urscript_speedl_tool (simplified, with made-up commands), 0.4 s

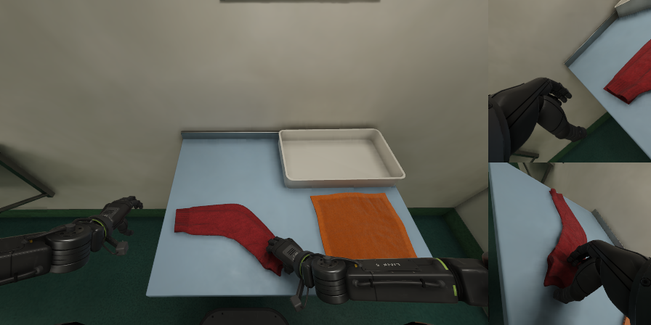R 99 661 165, -5 100 6, -62 -8 78, 54, tips 12 5 104, 18 71 105, 4 71 105, -10 72 102, -23 72 93. L -308 573 251, 2 98 17, -7 17 -98, 60, tips 13 -3 104, 18 -76 105, 3 -76 105, -11 -75 103, -22 -75 92. Base. Head 0 52. Camera 675, 0 78 62, 100 0 0

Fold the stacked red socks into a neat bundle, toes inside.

right: speedl(in_tool([-0.001, 0.012, -0.001, 0.00, 0.00, 0.00]), a=5)
right: rq_move(131)
right: set_thumb([-0.002, 0.004, 0.000])
right: set_index([0.000, -0.012, 0.000])
right: set_middle([0.000, -0.013, 0.000])
right: set_ring([0.000, -0.014, 0.000])
right: set_little([0.000, 0.000, 0.000])
left: speedl(in_tool([0.000, 0.000, 0.000, 0.00, 0.00, 0.00]), a=5)
left: rq_move(65)
left: set_thumb([0.000, 0.000, 0.000])
left: set_index([0.000, 0.000, 0.000])
left: set_middle([0.000, 0.000, 0.000])
left: set_ring([0.000, 0.000, 0.000])
left: set_little([0.000, 0.000, 0.000])
set_base([0.000, 0.000, 0.000])
set_head([0.00, 0.00])
